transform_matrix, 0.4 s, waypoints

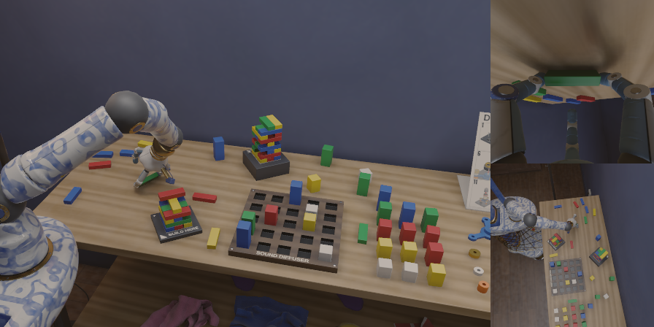R 572 -96 29, 31 55 -77, -55 77 33, 82, tips 0 -50 147, 44 26 147, -40 23 147. Base. Camera -642 -711 915, 82 18 -54, 22 -98 0
matrix: -0.772 -0.554 0.310 0.572 -0.327 0.766 0.553 -0.096 -0.544 0.326 -0.773 0.029; gripper: 0.082; thumb: 0.000 -0.050 0.147; index: 0.044 0.026 0.147; middle: -0.040 0.023 0.147
base: 0.000 0.000 0.000

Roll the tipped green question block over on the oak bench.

matrix: -0.744 -0.572 0.346 0.571 -0.283 0.738 0.612 -0.098 -0.606 0.357 -0.711 0.028; gripper: 0.081
